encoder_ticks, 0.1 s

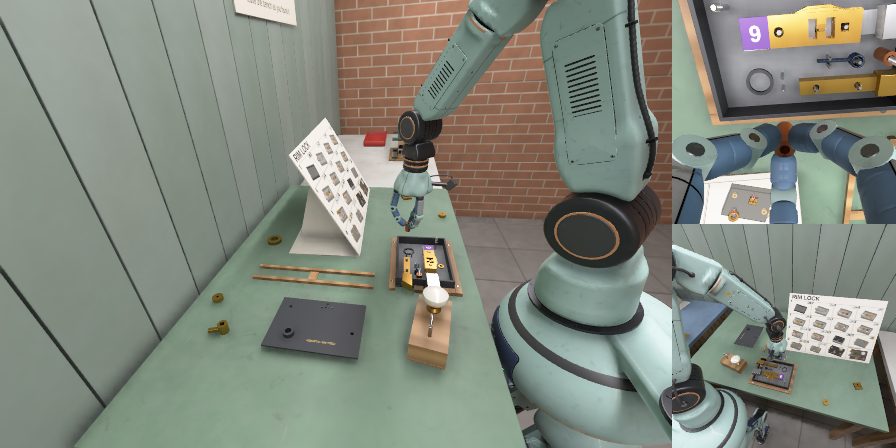R joints 42 7 130 11 36 -107, 260 -233 121, 3 0 -100, 55 83 2, 8, tips 0 -11 146, 10 6 146, -12 7 146. Torso joints 274. Base. Camera 290 495 524, 20 -85 -49, -98 -20 -6
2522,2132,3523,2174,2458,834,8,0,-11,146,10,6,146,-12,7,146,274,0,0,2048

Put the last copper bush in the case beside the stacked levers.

2623,2118,3549,2184,2460,816,0,0,-4,142,0,2,141,-2,1,140,274,0,0,2048
